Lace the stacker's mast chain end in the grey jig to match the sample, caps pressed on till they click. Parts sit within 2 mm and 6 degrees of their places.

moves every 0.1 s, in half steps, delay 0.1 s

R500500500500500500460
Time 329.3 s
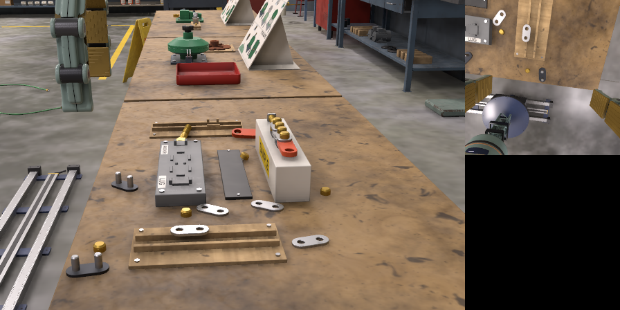C520 R456546439500600500508500400176e367390472

R500502514500502500460
R502508534500508500460
R504514565500518500460
R504518591500528500460
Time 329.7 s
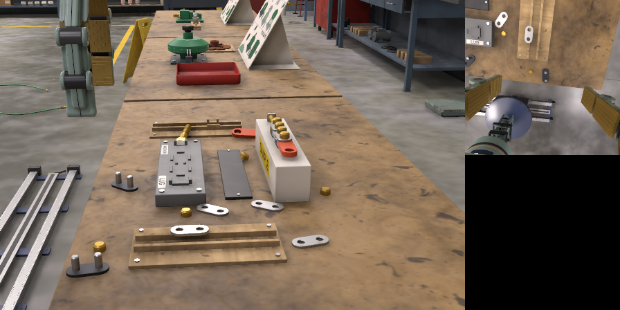C520 R456547444500600500504500400143e368390473

R504522611500536500460
R507526618500544500460
R505532618502550500460
R507536618502550498460
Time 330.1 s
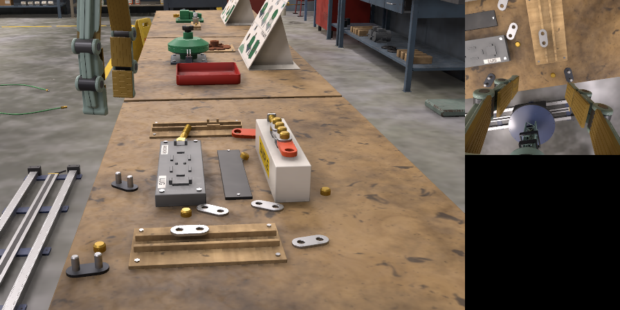C520 R457552467500600498475498403086e370390484

R504544611504546499500
R505552603504540499500
R503550583504530501500
R502538561504518501500
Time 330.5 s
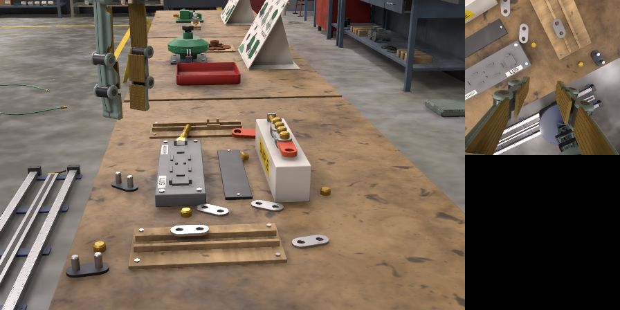C520 R458562489500600498445498416053e375392494

R502522533506508499500
R500510512
R500502500504500499500
hold
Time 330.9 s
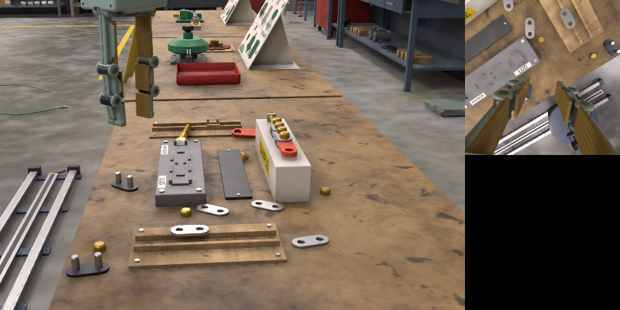C520 R458566496500600499441499420053e379394498

hold
R500488500
R500472502500500500470
R489484521
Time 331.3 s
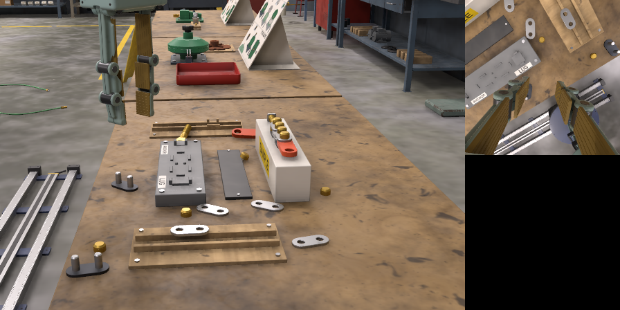C520 R458565495500600500441500420053e379394498

R477520551
R468558573
R466580576
R470594563
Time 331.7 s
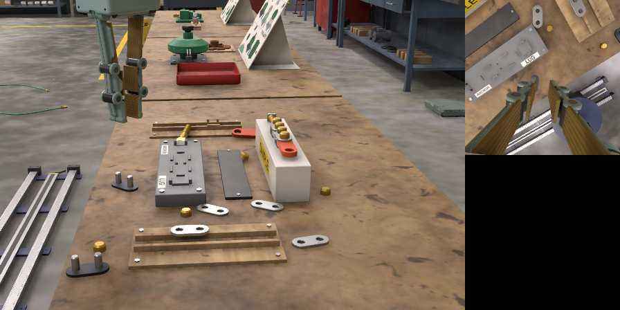C520 R454570506500600499441499420023e378394503

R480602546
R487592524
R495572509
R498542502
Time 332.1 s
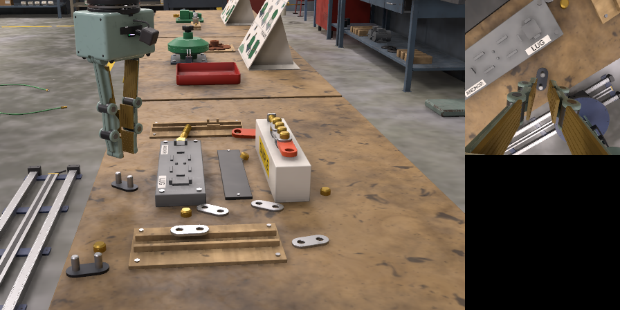C520 R450590515499600499441499420023e390402510

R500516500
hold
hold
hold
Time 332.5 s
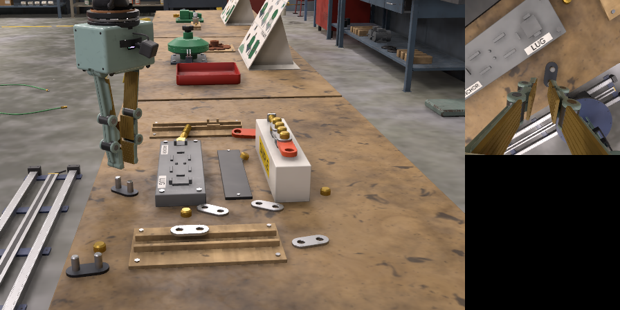C520 R450594515500600500441500420023e394405510

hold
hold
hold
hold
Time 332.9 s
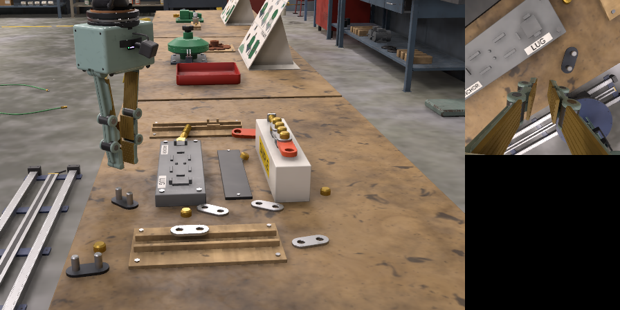C520 R450594515500600500441500420023e394405510

hold
R500486500
R501470494
R504466466500504500500
R513478433500510500500
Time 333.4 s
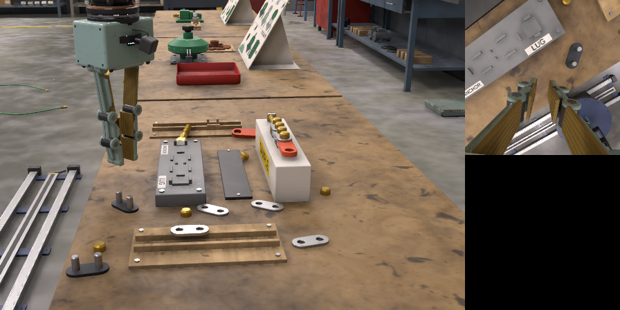C520 R450591514500600500441500420023e392403509

R516500409502514500500
R516518407500516500500
R511530429498512500500
R507530459498506500500
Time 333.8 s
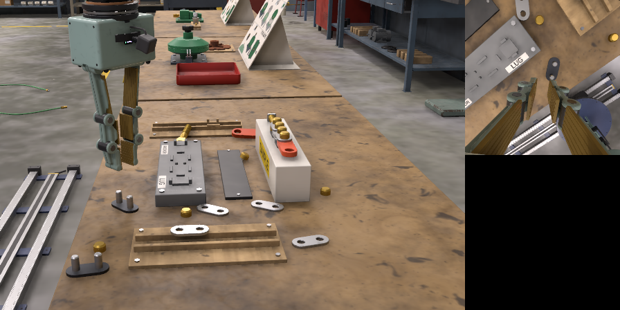C520 R452590498500600501434501425023e392403498

R502520482
hold
hold
hold
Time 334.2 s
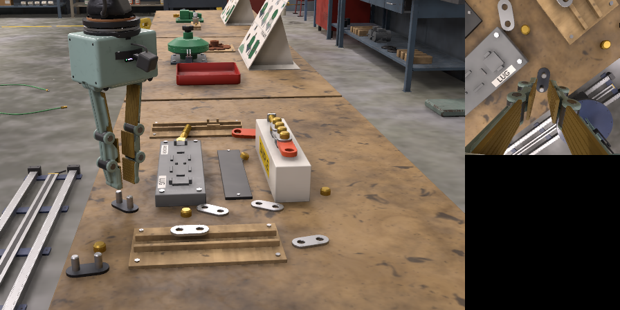C520 R453594492500600501432501427023e396406494

R500524498498502500500
R500544498
R502548498
R500530500
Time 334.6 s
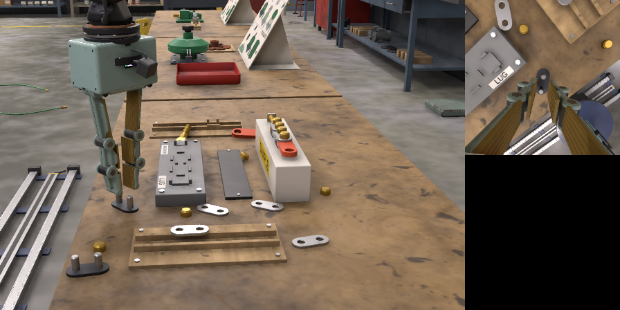C520 R454599492500600500431500428023e399409495

R500514500
hold
R500502500
R500500500500500500477
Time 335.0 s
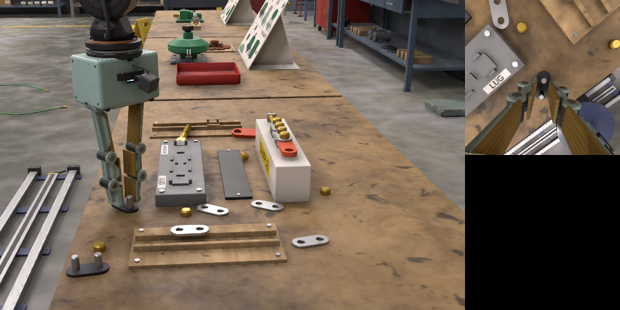C520 R454603492500600500431500428023e402412495

hold
hold
hold
hold
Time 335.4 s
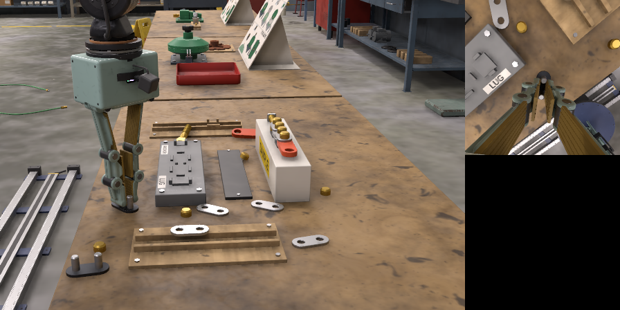C520 R454603492500600500431500428010e402412495

hold
R500482500
R501462504500504500500
R512446532500514498500
R526444562499526496500
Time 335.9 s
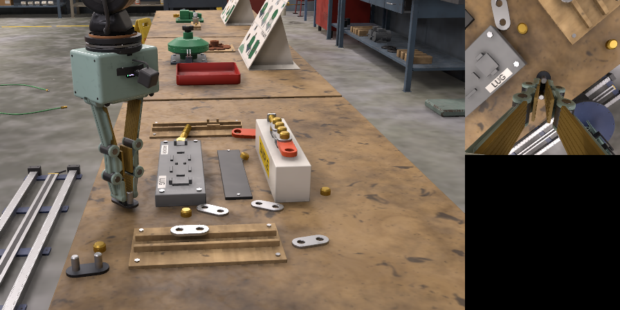C520 R454599492500600500430500428010e400410495

R539456590497538494500
R547472603497546492500
R549488607499550490500
R545492605502550488500
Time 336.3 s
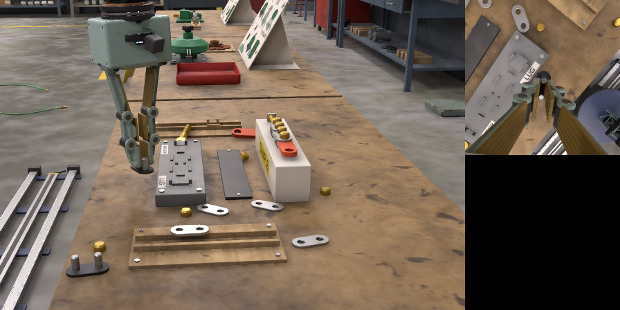C520 R461590509504600497414502449010e395406507

R543496602504546486500
R547502607506544487500
R537516588505534491500
R521530553505520495500
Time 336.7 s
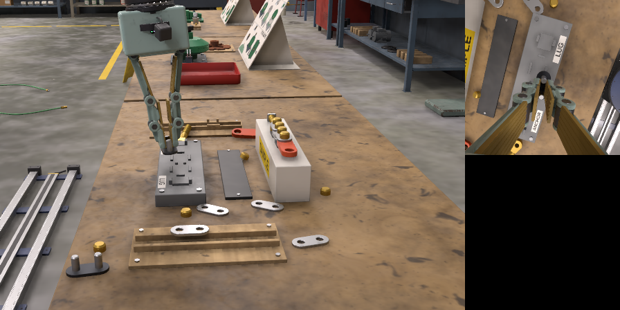C520 R471589531510599494402509481010e396408522

R509532521505510495500
hold
hold
hold
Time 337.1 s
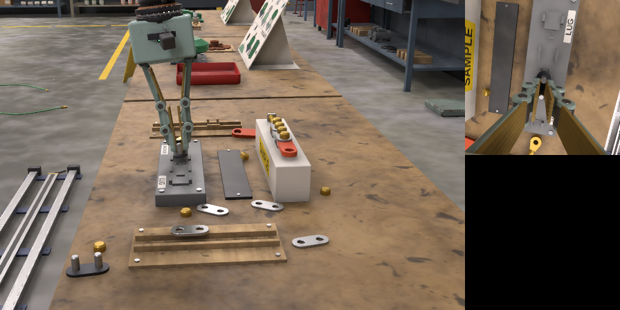C520 R474594538512599494401512491010e400412527

hold
R502504500500500502500
R502508500
R502512500500500502500
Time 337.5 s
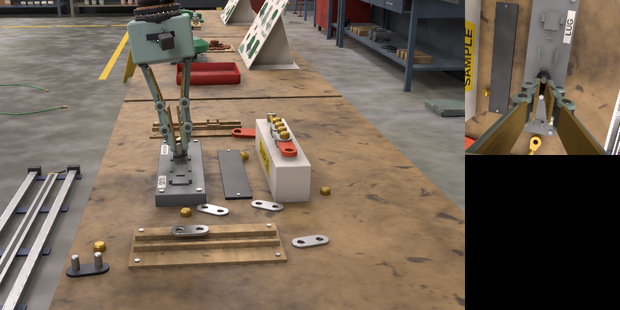C520 R474594538512599495401512491010e400412527

R498506502
R496502501
R498500502501500504500
R500502500503500508500
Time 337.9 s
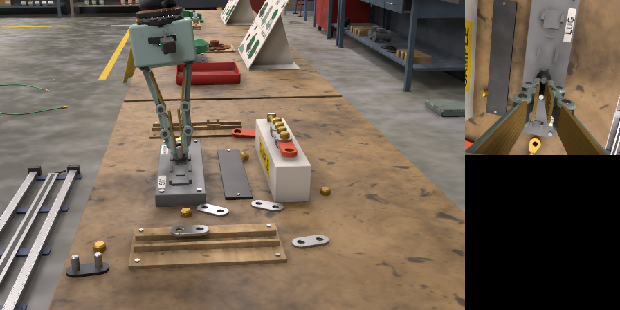C520 R474596538512599495401511491010e401414527

R502504498504500513500
R502504496507500511500
R502504496507500511500
R502504496505500509500
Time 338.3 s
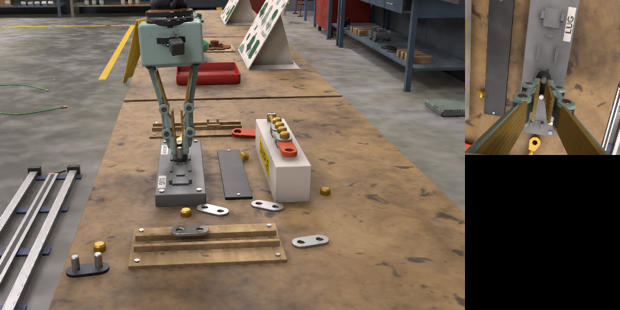C520 R474596538503600497400503492010e404416525

R502504498503500504500
R500502500
hold
hold
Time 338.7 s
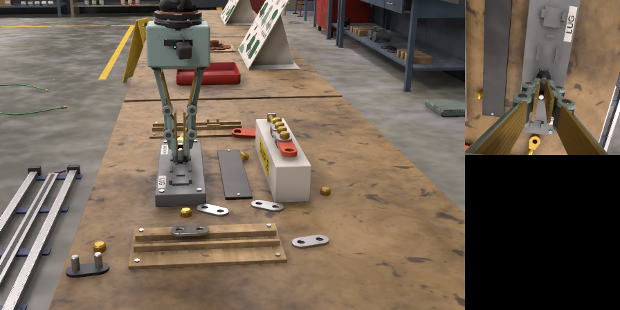C520 R475597538499600500400499492010e406418524

R500502500500500502510
R500502500500500502508
hold
hold
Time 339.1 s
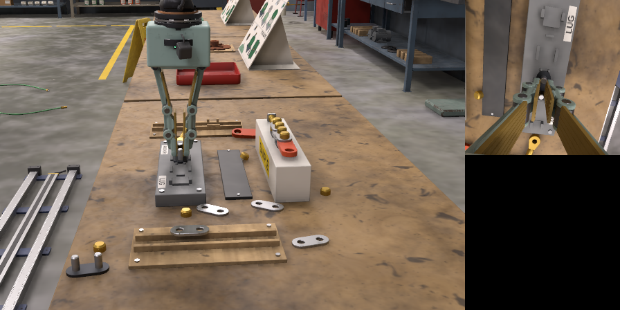C520 R475597538498600500400498492010e406418524

hold
hold
R500492500
R500474500500502500500
R496456485500506500505
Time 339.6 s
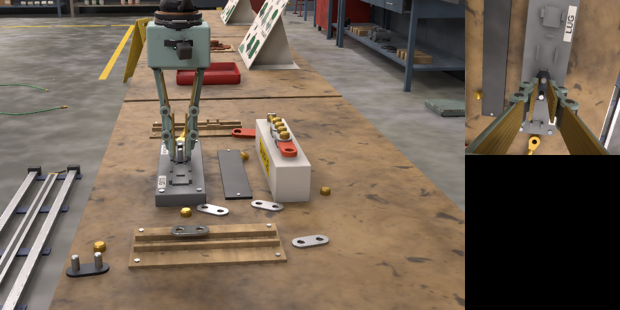C520 R475597538498600500400498492018e406418524

R488446452500516500500
R481454417500526500500
R476470392500536500500
R469488381500544500500
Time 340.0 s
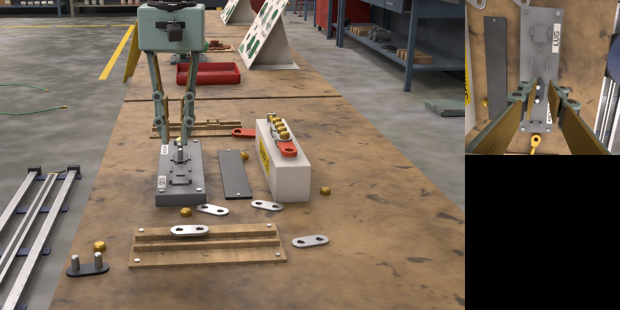C520 R472587529499600500400499503023e400411517

R470496375498548502500
R470500375498552502500
R470502375496554501500
R468500375496556501500
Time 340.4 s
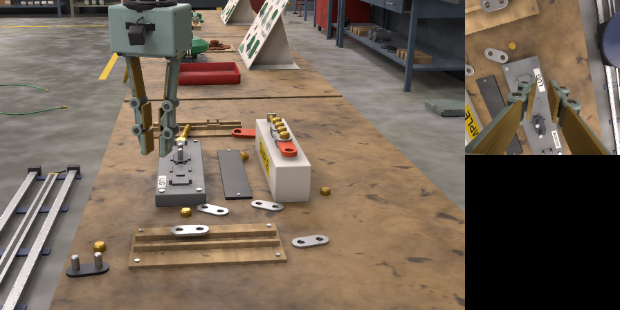C520 R466585503500600501407499536023e396406501

R470500377496558501500
R470500375496558501500
R468500375496556501500
R470500377496552501500
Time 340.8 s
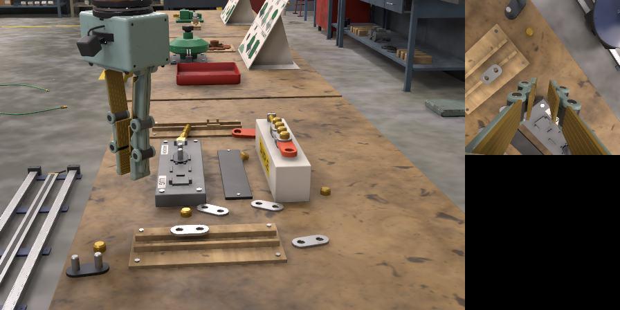C520 R460585477500600502430499571023e392404486

R472504377496550501500
R472508377496546501500
R471516379496540501500
R476530402496530501500
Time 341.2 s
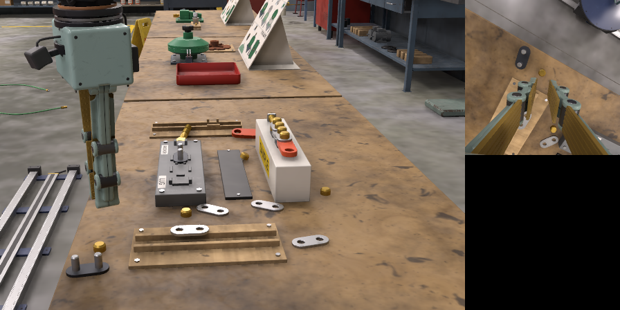C520 R453586451500600502460498592023e389404470

R487544442494520501500
R497542479494510501500
R500524498
R500506500496500499500
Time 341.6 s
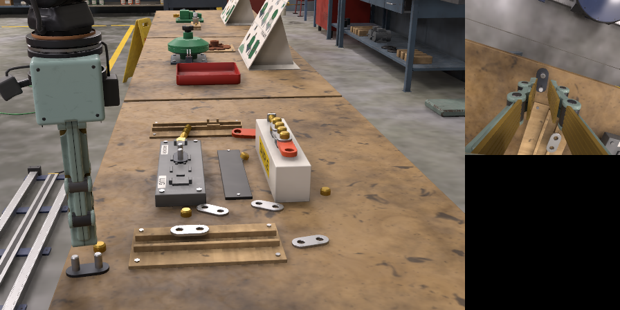C520 R450593438500600502476498597023e391409460

hold
hold
R502524500
R502546500
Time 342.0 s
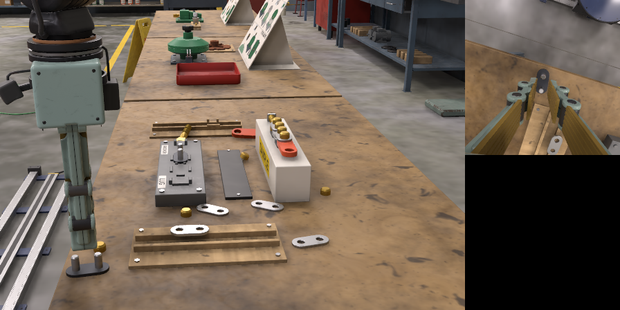C520 R449594438500600500476500597023e392409461

R502548498
R500530500
R500514500
hold
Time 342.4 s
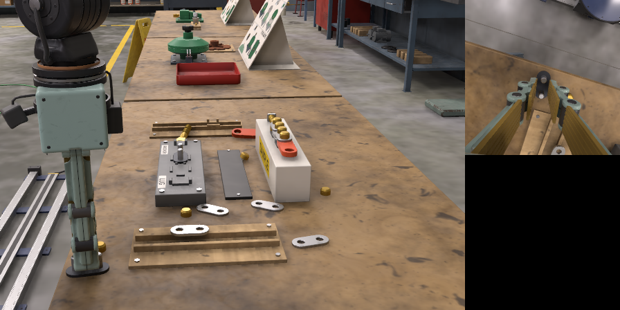C520 R450602438499600500476500597023e397414459

hold
R500500500500500500477
hold
hold
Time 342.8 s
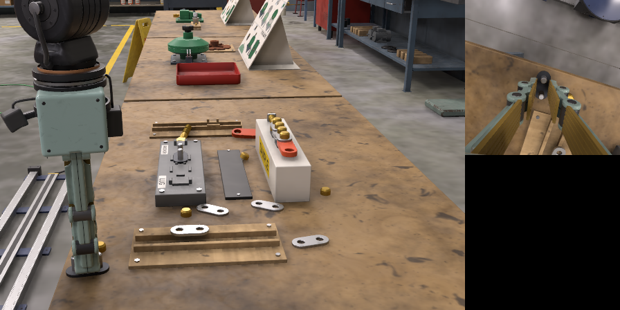C520 R450603438500600500476500597022e397415458

hold
hold
hold
R500482500
R501462504500498500500
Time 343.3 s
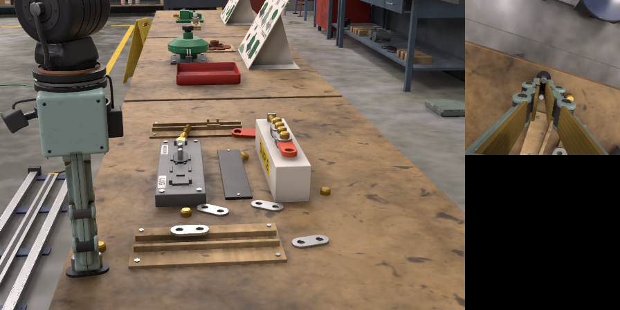C520 R450603438500600500476500597010e397415458

R508446531500488498500
R520444563500474498500
R528456594500460498500
R534472611502452496500
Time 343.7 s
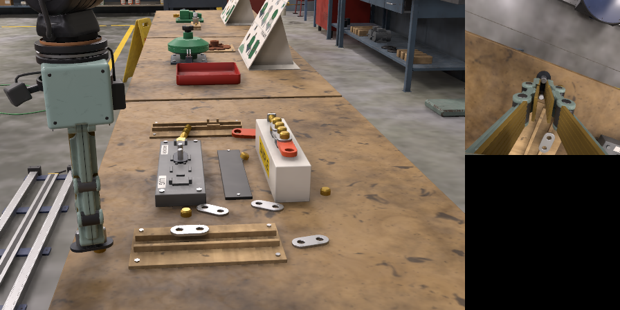C520 R452594444501600500467500594010e392408465

R537488620505446495500
R535490621505440495500
R535492621505436493500
R537492622505436493500
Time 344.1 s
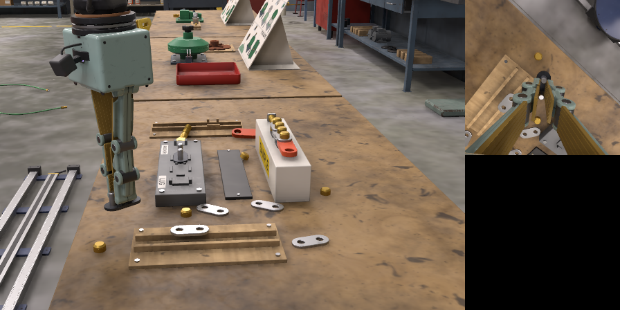C520 R459589468504600500434502575010e393406480

R537492622505436493500
R535492621503436492500
R535494620503438490500
R537498620503442490500
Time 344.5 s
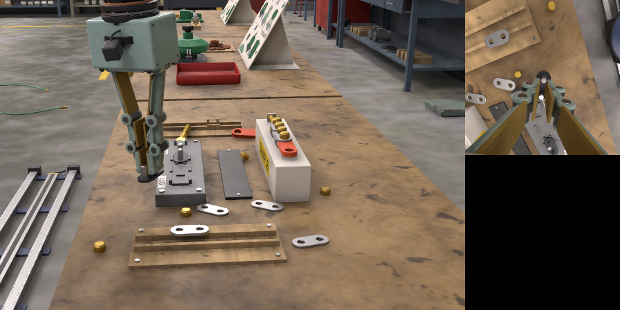C520 R467587493507600503407506537010e394405495

R537506618503450492500
R532518609503458494500
R523534572503470494500
R510542532503484494500
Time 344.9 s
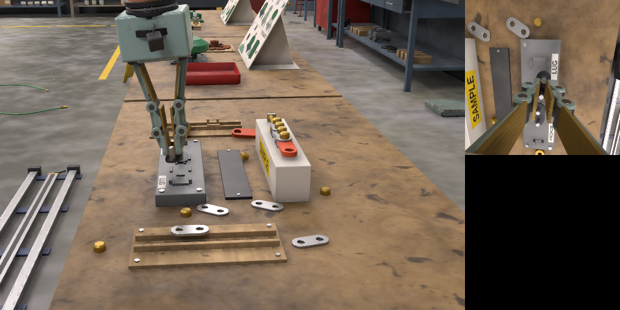C520 R474588517510599505400510500010e397408508

R503532508504494497500
hold
hold
hold
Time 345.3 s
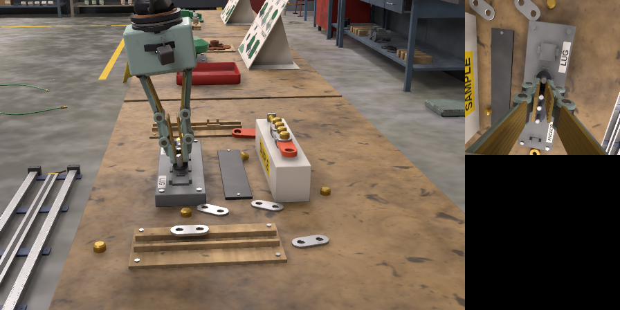C520 R475594522512599507401512493010e401411510

R500502498
R500506498
R500510500498500502500
R500510500
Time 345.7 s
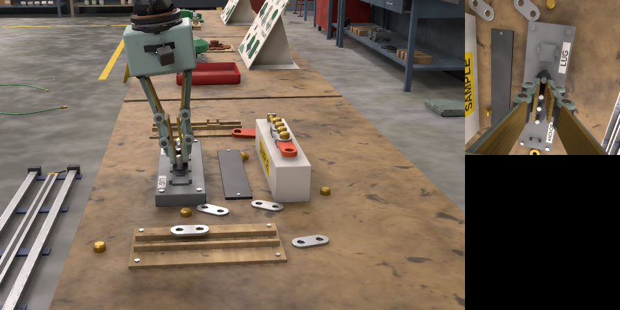C520 R475595522511599507401512493010e402412510

R498506498
hold
R498500498498500504500
R500502500495500509500
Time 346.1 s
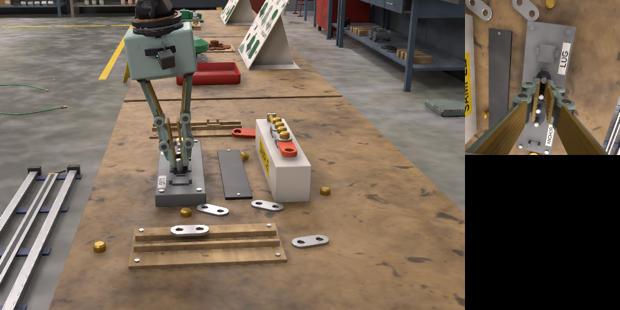C520 R475596521511599506401512493010e403413510

R502504502492500513500
R502504502493500511500
R502506502493498507500
R502504502495500505500
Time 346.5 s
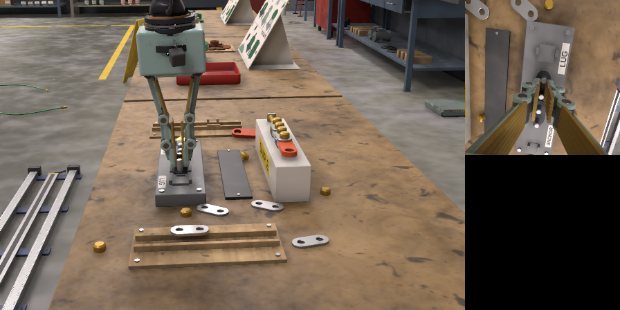C520 R476597522502600501400502492010e406416513

R502502500498500504500
hold
hold
R500502500500500500510
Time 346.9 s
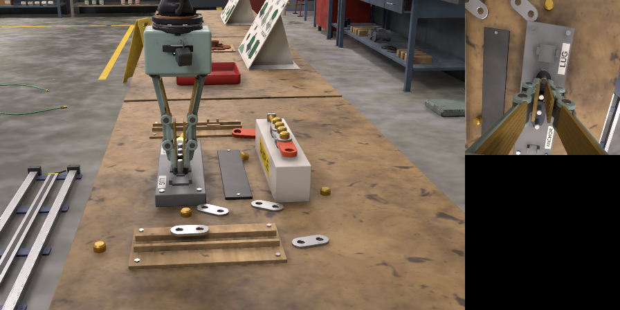C520 R476597522499600499400499492010e407417514

R500502500500500500508
hold
hold
hold
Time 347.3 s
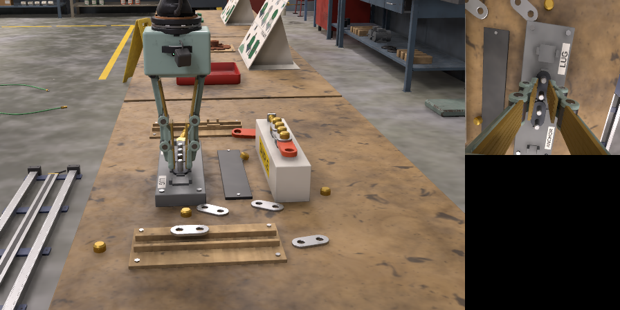C520 R476597522499600499400499492020e407417514

R500488500
R500472500500498500515
R508456483500486500500
R520450458500466502500
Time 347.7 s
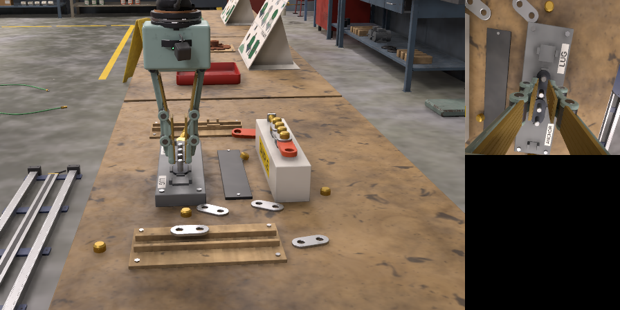C520 R476594522500600499400500490018e406416514

R531466435500448502500
R536488424502438502500
R539508420502434500500
R539516420500434500500
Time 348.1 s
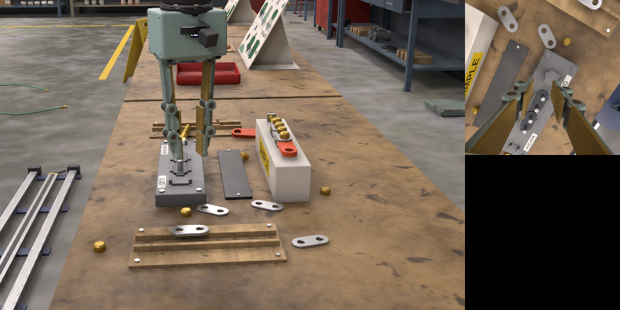C520 R483588508499600500412499453035e405414506

R538520422500434498500
R541526419498436498500
R533532430498448498500
R520540454498466498500
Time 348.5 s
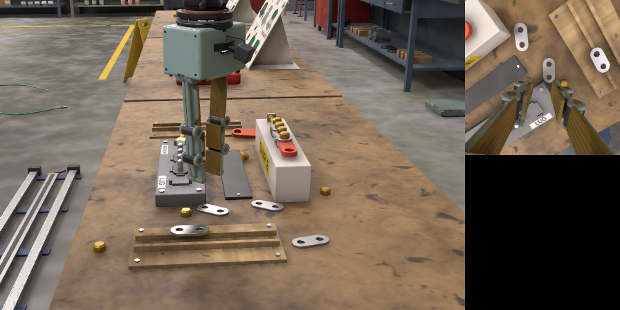C520 R491592491499600501443500418035e410420496

R509534479498484498500
hold
hold
R500498502498500498500
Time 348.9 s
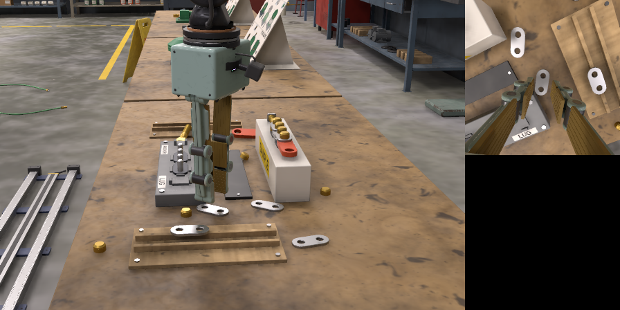C520 R492597487499600501452500412035e415425492

hold
hold
R500512500
R502530500
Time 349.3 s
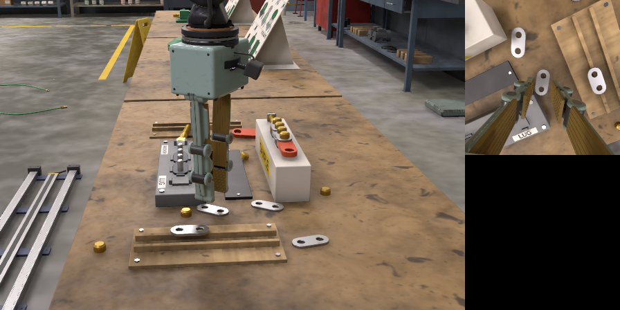C520 R493598487500600500452500412035e414425492

R502538500
R500534500
R498520500
R500510500
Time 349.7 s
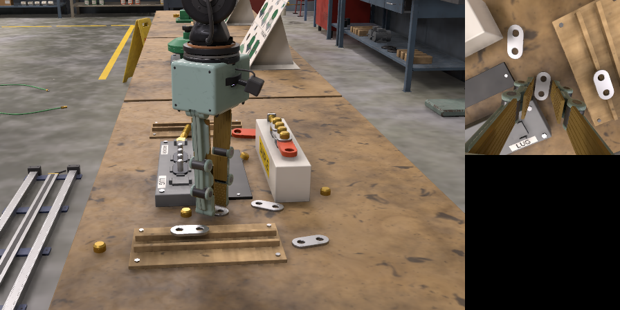C520 R493605487499600500452500412035e418429492

hold
hold
hold
R500502500500500500490
R500502500500500500490
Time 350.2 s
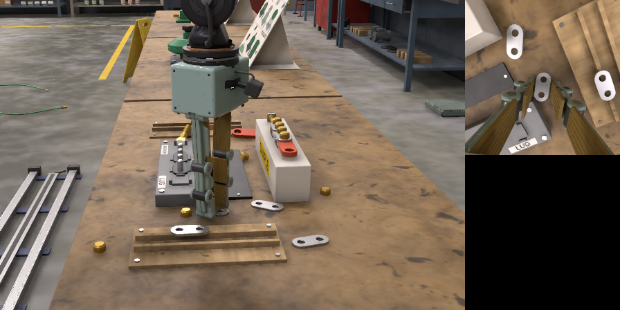C520 R493605487500600500452500412035e418429492

R500502500500500500490
R500502500500500500488
hold
hold
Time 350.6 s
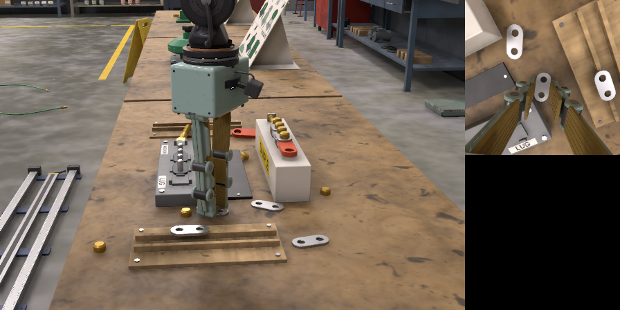C520 R493605487500600500452500412029e418429492

hold
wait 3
R500482500
R498458504500504500500
R491430521500522500500
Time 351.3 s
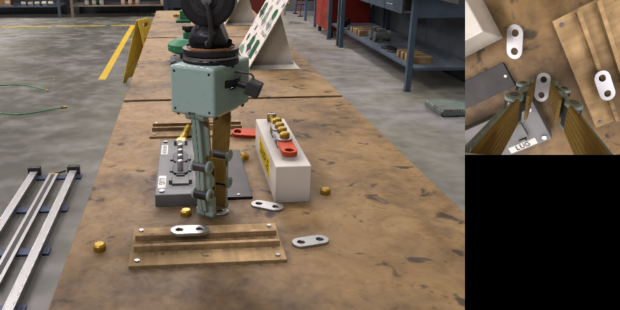C520 R493604487500600500452500412028e418428492

R482418542500540500500
R470432573500556502500
R461454596500564502500
R458480603499568504500
